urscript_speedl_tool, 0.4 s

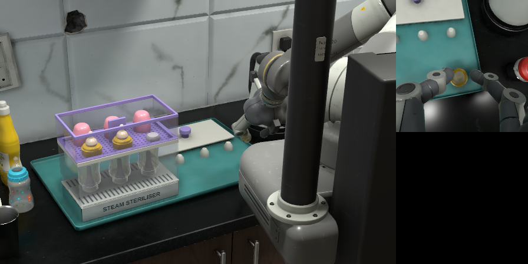R 158 762 1536, -12 82 56, 95 -7 30, 26, tips 0 -26 176, 30 124 157, 0 23 178, -30 125 157. Base. Camera 874, 0 44 90, 100 -1 0

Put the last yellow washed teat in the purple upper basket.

speedl(in_tool([-0.008, -0.001, 0.013, 0.01, 0.00, -0.01]), a=5)
rq_move(211)
set_thumb([0.000, 0.000, 0.000])
set_index([0.000, 0.000, 0.000])
set_middle([0.000, 0.000, 0.000])
set_ring([0.000, 0.000, 0.000])
set_base([0.000, 0.000, 0.000])
